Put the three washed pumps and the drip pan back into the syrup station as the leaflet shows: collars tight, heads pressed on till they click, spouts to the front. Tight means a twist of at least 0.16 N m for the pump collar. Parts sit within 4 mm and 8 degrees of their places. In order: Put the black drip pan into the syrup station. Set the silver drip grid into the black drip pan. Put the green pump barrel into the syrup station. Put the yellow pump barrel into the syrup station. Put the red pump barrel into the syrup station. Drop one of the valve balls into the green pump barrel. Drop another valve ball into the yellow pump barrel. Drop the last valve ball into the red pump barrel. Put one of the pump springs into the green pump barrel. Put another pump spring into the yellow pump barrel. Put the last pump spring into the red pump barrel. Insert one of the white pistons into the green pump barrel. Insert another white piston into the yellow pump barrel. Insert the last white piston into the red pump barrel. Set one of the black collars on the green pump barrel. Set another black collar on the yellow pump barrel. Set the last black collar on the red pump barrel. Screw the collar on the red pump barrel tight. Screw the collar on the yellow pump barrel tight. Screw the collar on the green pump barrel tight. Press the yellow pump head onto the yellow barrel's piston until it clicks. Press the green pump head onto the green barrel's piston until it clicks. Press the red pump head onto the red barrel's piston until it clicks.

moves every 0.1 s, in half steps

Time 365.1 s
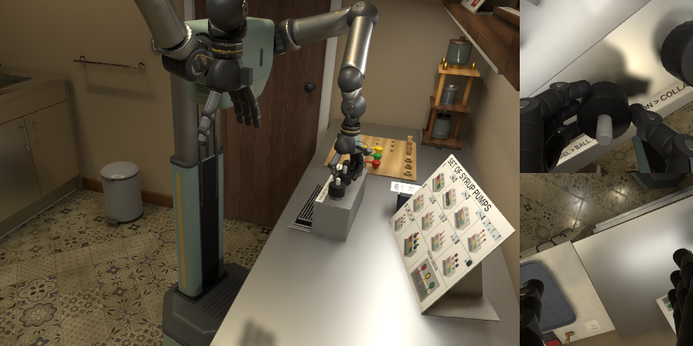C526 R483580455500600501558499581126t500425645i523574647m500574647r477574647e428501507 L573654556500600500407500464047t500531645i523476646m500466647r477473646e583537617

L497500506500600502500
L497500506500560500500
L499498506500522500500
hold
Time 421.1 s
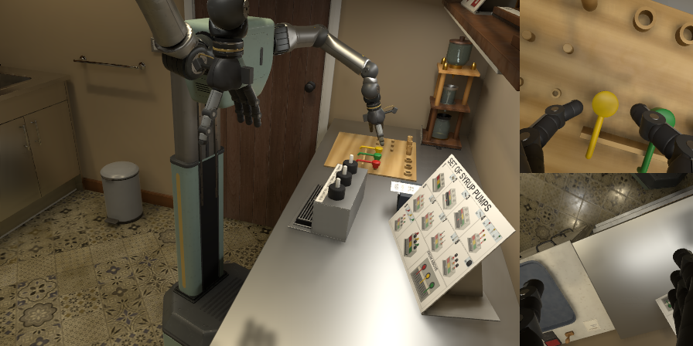C526 R484579455500600501558500581126t500425645i523574647m500574647r477574647e428501507 L639673686533594497492500400048t500534645i523399630m500468647r477397629e564570730

L500532502
L497512496
hold
hold
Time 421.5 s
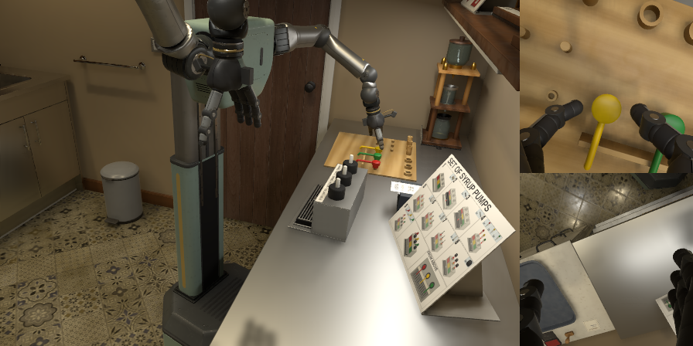C526 R484580455500600501558500581126t500425645i523574647m500574647r477574647e428501507 L639676686534594497493500400048t500534645i523399630m500468647r477397629e566570729

hold
hold
hold
L497498496
hold
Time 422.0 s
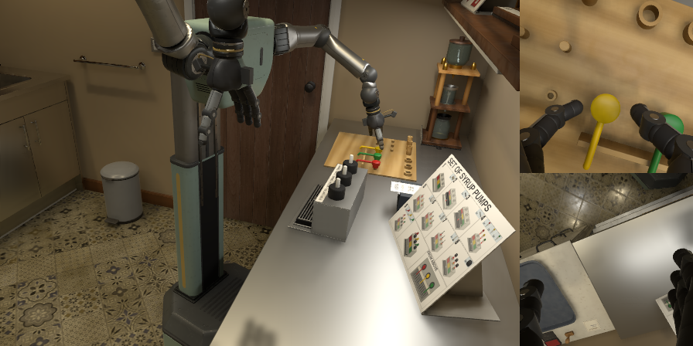C526 R484579455500600501558500581126t500425645i523574647m500574647r477574647e428501507 L639676685534594497493500400048t500534645i523399630m500468647r477397629e566570729

hold
hold
L496508501t500496500i500499499m500504500
L494520501500498500500t500493500m500507500
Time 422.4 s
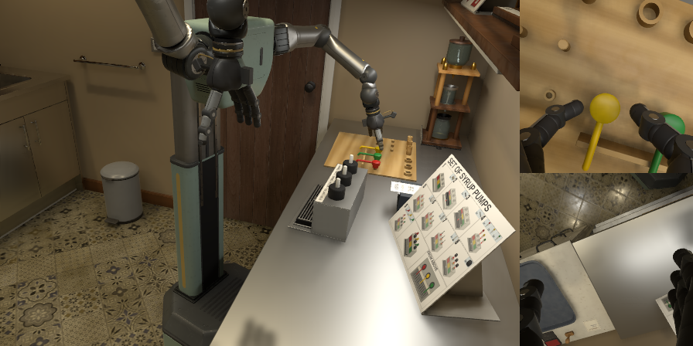C526 R484579455500600501558500581126t500425645i523574647m500574647r477574647e428501507 L639678685534594498493500400045t500533645i523399631m500470647r477397629e566570728

L496526501t500490500m500510500
L498524500t500489500m500510500
L498512500t500494499i500499499m500508498r500502502
L496502501t500488496i500502501m500518493r500506505
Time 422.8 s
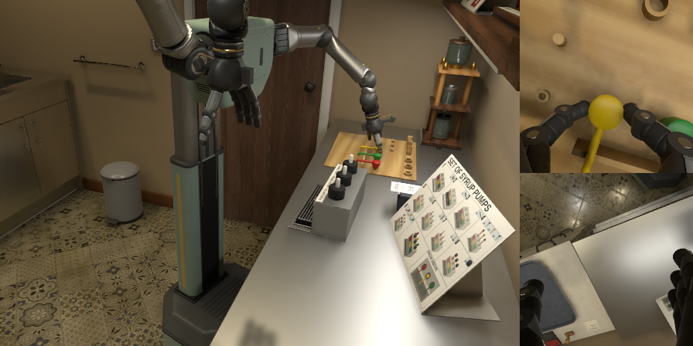C526 R484580455500600501558500581126t500425645i523574647m500574647r477574647e428501507 L639682685534594498494500400030t500525645i523400631m500477647r477398630e568569727

Lt500482493i500504504m500529487
Lt500480492i500506505m500530486r500506505
Lt500479492i500506504m500531486r500506505
Li500506504r500506505
